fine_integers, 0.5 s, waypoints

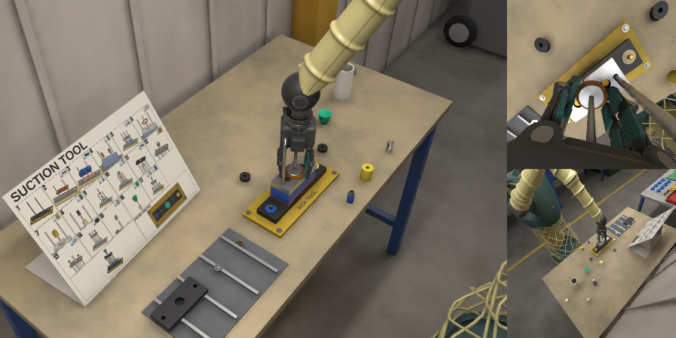R 734 -30 102, 0 0 -100, -96 -29 0, 49. Base. Camera 501 951 1058, 24 -68 -69, -94 -34 1
73370,-2962,10163,-25232,18714,4,4921,0,0,0

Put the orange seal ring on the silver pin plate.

73368,-2896,10107,-25233,18711,-5,6421,4,1,3
